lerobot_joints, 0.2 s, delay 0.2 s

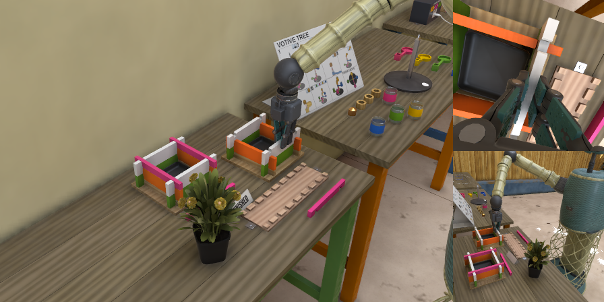R joints 124 40 35 108 -72 -55 -32, 715 -268 97, 0 -1 -100, -99 16 0, 11. Torso joints 648. Base. Camera 224 890 911, 43 -70 -57, -85 -52 0
{"j1.pos": 123.7, "j2.pos": 40.3, "j3.pos": 34.9, "j4.pos": 107.7, "j5.pos": -72.0, "j6.pos": -54.7, "j7.pos": -31.8, "grip.pos": 10, "t1.pos": 648.0, "forward.pos": 0.0, "left.pos": 0.0, "turn_left.pos": 0.0}

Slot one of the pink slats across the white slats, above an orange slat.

{"j1.pos": 123.7, "j2.pos": 40.3, "j3.pos": 34.9, "j4.pos": 107.8, "j5.pos": -72.0, "j6.pos": -54.7, "j7.pos": -31.8, "grip.pos": 33, "t1.pos": 648.0, "forward.pos": 0.1, "left.pos": 0.0, "turn_left.pos": 0.0}
